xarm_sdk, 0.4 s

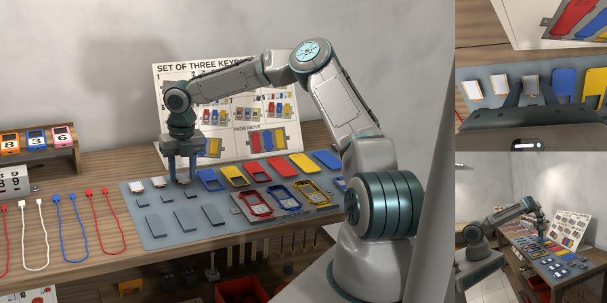R 659 -106 19, 0 -1 -100, -47 -88 0, 42. Base. Camera -242 778 716, 58 -68 -44, -76 -65 2
arm.set_servo_cartesian([659.1, -106.0, 19.4, 179.8, -0.2, -28.3])
arm.set_gripper_position(327)
base.move(0.0, 0.0, 0.0)

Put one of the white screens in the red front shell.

arm.set_servo_cartesian([659.0, -105.9, 19.3, 179.7, -0.3, -28.3])
arm.set_gripper_position(234)
base.move(-0.3, 0.0, 0.0)
